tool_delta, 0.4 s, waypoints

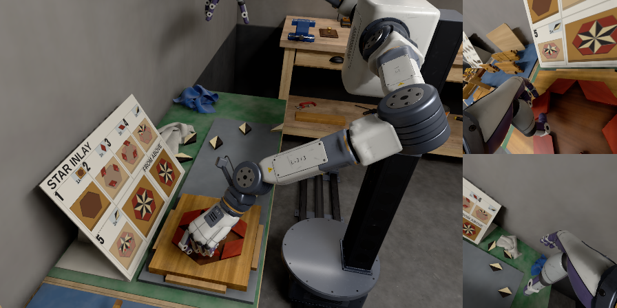R -2 268 1090, 0 100 0, -98 0 19, 96, tips 15 -12 123, 21 106 124, 4 106 125, -13 107 122, -28 104 102. L -41 658 540, -5 100 8, 85 0 53, 24, tips 17 -20 107, 17 -73 108, 6 -45 63, -10 -43 56, -22 -41 51. Camera 711, 2 58 82, 100 -4 0

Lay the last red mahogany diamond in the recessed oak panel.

R500500500 L497497520502499485485t501489497i502510496m500500500r500500500l500500501
